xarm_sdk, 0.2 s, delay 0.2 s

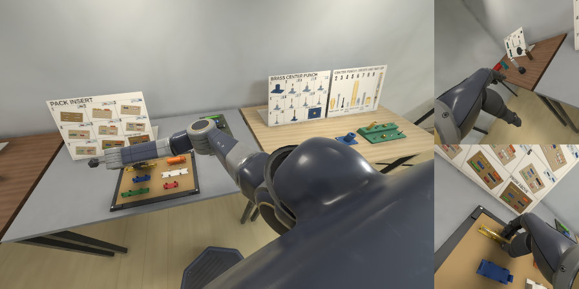R 635 -19 31, 0 0 -100, 89 -46 0, 8, tips 15 35 124, 23 58 125, 6 58 124, -10 43 56, -22 42 51. L 483 427 254, 33 18 -93, -82 -43 -37, 96, tips 15 12 123, 21 -106 124, 4 -106 125, -13 -107 122, -28 -104 102. Base. Head -40 48. Camera 93 -50 626, 51 -43 -74, -64 -77 0
right.set_servo_cartesian([635.1, -19.1, 31.1, 179.9, -0.3, 62.4])
right.set_gripper_position(68)
right.move_thumb(15.1, 35.1, 123.9)
right.move_index(23.5, 57.9, 125.5)
right.move_middle(6.0, 57.8, 124.5)
right.move_ring(-9.9, 43.0, 55.8)
right.move_little(-22.0, 41.9, 50.5)
left.set_servo_cartesian([483.1, 426.6, 254.2, -158.1, 0.1, -62.0])
left.set_gripper_position(850)
left.move_thumb(15.0, 12.0, 123.1)
left.move_index(21.1, -105.7, 124.2)
left.move_middle(4.0, -106.2, 125.3)
left.move_ring(-12.6, -106.9, 121.5)
left.move_little(-28.2, -104.4, 102.2)
base.move(0.0, 0.0, 0.0)
head.move(-40.0, 47.9)

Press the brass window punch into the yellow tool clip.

right.set_servo_cartesian([635.0, -18.5, 34.2, 180.1, -0.2, 62.4])
right.set_gripper_position(0)
right.move_thumb(17.4, 58.2, 114.2)
right.move_index(20.8, 44.3, 120.5)
right.move_middle(5.4, 46.4, 118.9)
right.move_ring(-10.0, 43.3, 55.7)
right.move_little(-21.7, 41.9, 50.5)
left.set_servo_cartesian([484.4, 426.7, 253.8, -158.1, 0.2, -62.0])
base.move(0.1, 0.2, 0.0)
